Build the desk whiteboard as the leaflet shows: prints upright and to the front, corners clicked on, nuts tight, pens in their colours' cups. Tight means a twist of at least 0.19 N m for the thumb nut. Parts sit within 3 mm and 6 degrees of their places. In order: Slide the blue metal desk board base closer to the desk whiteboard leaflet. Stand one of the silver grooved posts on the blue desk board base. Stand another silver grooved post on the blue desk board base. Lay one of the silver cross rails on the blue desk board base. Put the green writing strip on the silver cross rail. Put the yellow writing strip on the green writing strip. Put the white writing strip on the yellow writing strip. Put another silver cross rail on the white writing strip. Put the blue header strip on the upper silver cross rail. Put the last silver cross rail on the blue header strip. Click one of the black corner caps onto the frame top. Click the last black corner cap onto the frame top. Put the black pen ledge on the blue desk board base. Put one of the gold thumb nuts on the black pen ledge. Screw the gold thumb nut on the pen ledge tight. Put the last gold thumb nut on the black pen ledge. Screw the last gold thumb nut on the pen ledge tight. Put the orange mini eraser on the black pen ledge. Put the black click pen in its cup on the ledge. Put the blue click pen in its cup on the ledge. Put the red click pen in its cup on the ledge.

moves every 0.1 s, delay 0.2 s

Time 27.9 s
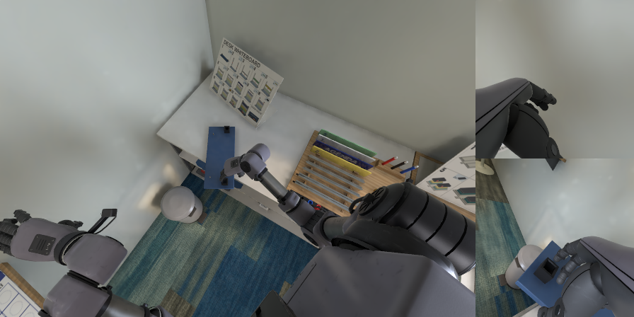C566 R494701315501600502401502489059t515516624i526607622m505573625r489540566l473537559e565653255 L381617257434571526571569492096t515512623i526395624m505394625r484394622l460398603e462650184

Ri499486500
hold
R497500498500501500500
R489500495500503500500
R482500492500506501500
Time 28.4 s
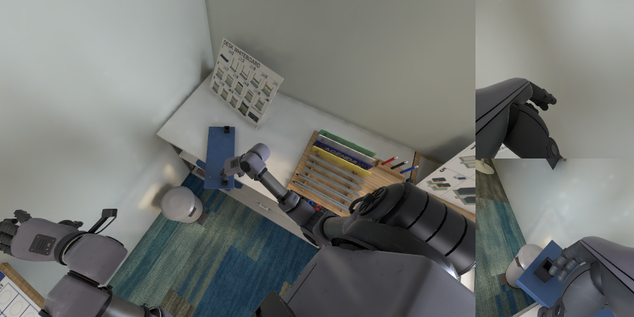C566 R494701315502600502401502489047t515516624i523578625m505578625r489540566l473537559e565653255 L381617257434571526572569492096t515512623i526395624m505394625r484394622l460398603e462650184

R478499491500507501500
R479501491500506500500
R485505494500504500500
R491510496500503500500
R496513499
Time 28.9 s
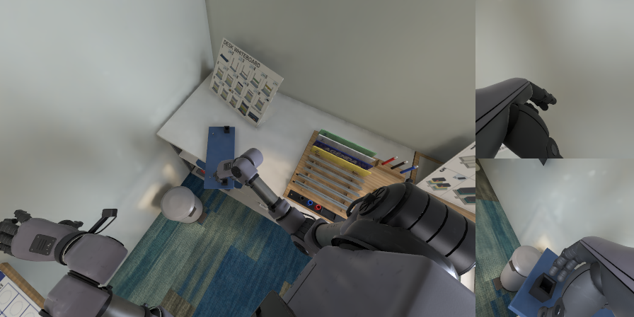C566 R484701311501600501400501499047t515516624i523578625m505578625r489540566l473537559e554653247 L381617257434571526572569492096t515512623i526395624m505394625r484394622l460398603e462650184

R498514500
R500513500
R501511500
R501507500
hold
